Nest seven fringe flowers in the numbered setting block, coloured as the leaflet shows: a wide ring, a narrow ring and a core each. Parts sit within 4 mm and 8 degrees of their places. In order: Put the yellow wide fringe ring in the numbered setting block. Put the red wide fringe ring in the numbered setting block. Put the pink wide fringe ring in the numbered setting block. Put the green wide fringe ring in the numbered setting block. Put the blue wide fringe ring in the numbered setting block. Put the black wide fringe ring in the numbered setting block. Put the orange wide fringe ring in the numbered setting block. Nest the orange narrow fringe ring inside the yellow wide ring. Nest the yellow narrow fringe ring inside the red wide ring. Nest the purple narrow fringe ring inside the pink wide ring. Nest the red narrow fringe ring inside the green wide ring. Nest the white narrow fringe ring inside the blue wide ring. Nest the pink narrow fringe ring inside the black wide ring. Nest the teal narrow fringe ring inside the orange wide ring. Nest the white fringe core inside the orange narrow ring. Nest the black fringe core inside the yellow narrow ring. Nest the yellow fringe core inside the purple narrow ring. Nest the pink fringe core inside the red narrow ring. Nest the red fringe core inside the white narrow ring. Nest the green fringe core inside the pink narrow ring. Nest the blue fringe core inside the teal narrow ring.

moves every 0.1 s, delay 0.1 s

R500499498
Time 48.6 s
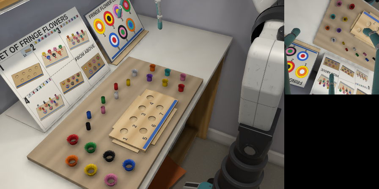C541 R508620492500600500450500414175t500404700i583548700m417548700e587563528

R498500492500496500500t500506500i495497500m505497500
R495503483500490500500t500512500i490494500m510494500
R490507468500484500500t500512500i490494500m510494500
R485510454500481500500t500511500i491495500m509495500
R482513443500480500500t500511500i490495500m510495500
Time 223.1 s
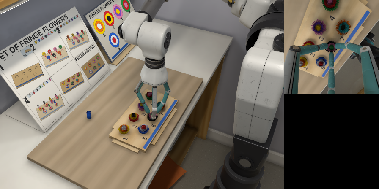C541 R514676422500600500589500454022t500482699i515508699m485508700e542583503

R500498498
R496491499
R490483500
R474479501
R459480502
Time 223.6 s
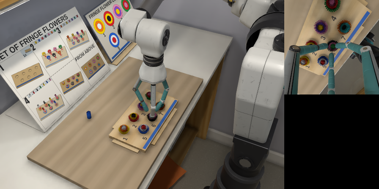C541 R512673422500600500589500454023t500482699i516509699m484509700e542582503

R446485502
R439490503
R436495503e480502482
R436499504
R435502504
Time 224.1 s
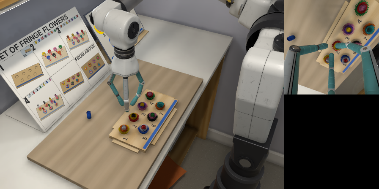C541 R490668423501600500589499454023t500482699i516509699m484509700e537581498

R436504504
R438508504
R442511503
R454515502
R467515501
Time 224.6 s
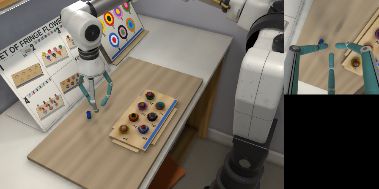C541 R464671425501600500589499454023t500482699i516509699m484509700e527585488

R482511500
R492506500
hold
hold
hold
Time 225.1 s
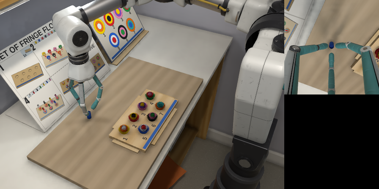C541 R458675426500600500589500454023t500482699i516509699m484509700e524589484

R500504499
R500508500
R501511500
R501510499
R501507499
hold
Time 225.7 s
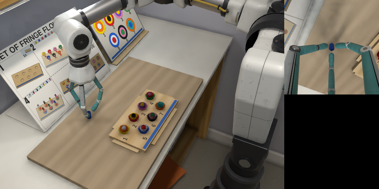C541 R458678426500600500589500454023t500482699i516509699m484509700e523590484

hold
hold
hold
Rt500504500i496498500m505497499
hold
Rt500504500i496498500m505498500
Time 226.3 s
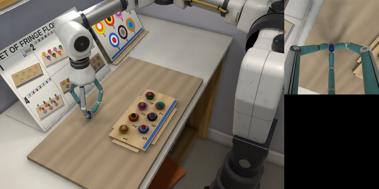C541 R458679426500600500589500454018t500485699i514508699m486507699e523591484

Rt500504500i496498500m504498500
Rt500504500i496498500m504498500
Rt500499500i499499500m501499500
Rt500503499i495496498m506497498
hold
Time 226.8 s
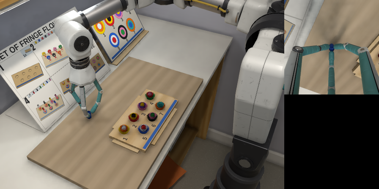C541 R458679426500600500589500454013t500487699i511507700m489506700e523591484

R503494499t500505499i494497498
R508485500
R520476501
R537471504
R553472507
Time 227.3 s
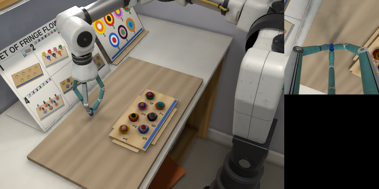C541 R461675427500600500589500454011t500488699i511506700m490506700e525589486

R563476509
R569482509e538484536
R571487509e539484533
R572491509e540490532
R572494509e541492530
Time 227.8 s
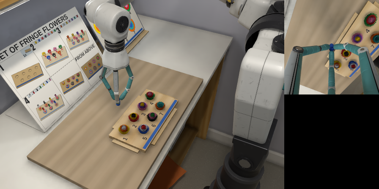C541 R487667431499600500589501454011t500488699i511506700m490506700e538581500

R572497509e541497528
R570501509
R563505508
R549509506
R533509503
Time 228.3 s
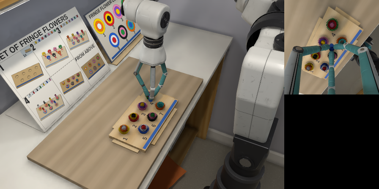C541 R515667435499600500589501454011t500488699i511506700m490506700e555579511

R518506501
hold
hold
hold
hold
R501505498
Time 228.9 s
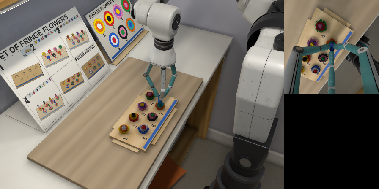C541 R521669436500600500589500454011t500488699i511506700m490506700e559581514

R501511498
R501515498
R501515498
R500512498
R501509498
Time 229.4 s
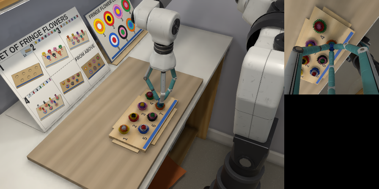C541 R521673436500600500589500454011t500488699i511506700m490506700e558583514

R500505499
hold
hold
hold
Rt500503499i496497498m504498499
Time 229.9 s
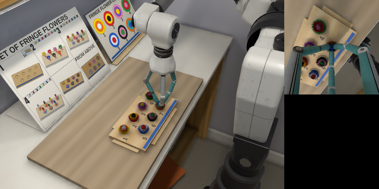C541 R521676436500600500589500454011t500488699i511506700m490506700e558585514

Rt500501500i499499500m501499500
Rt500499500i501500500m499500500
Rt500499500i501501500m499501500
Rt500498500i502501500m498501500
Rt500497500i502501500m498501500
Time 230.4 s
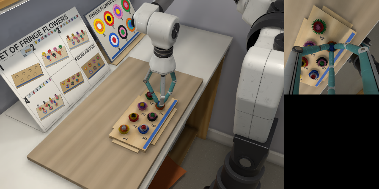C541 R521676436500600500589500454014t500487700i512507700m489506700e558585514

Ri502501500m497502500
hold
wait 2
R500489498t500498500i502501500m498501500
R499477497t500492500i507504500m494504500e505487501
R496459494t500487500i511506500m489506500e503476497
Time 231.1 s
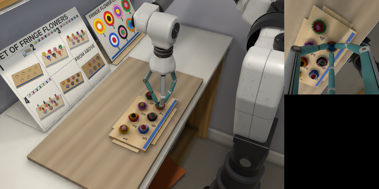C541 R521675436500600500589500454021t500483700i515509700m485509700e558584514

R492447491t500486500i513507500m487507500
R487440486
R484440484
R486448485
R490459489
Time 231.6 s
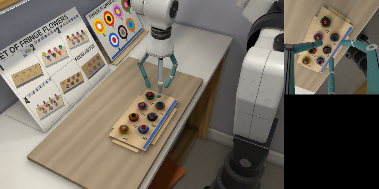C541 R517656433500600500589500454055t500466700i529517700m471517700e557573511

R495474493
hold
R500495498
hold
hold
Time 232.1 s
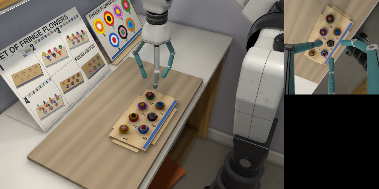C541 R515645430500600500589500454055t500466700i530517700m470517700e555568509

hold
hold
hold
hold
hold
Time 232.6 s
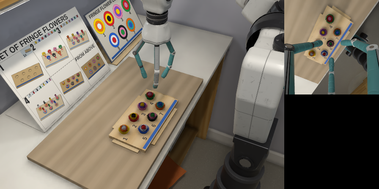C541 R515645430500600500589500454055t500466700i530517700m470517700e555568509

hold
hold
hold
hold
hold
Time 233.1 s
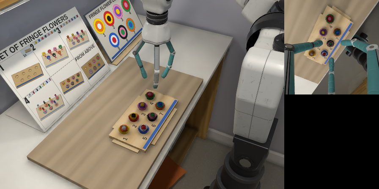C541 R515645430500600500589500454055t500466700i530517700m470517700e555568509

done
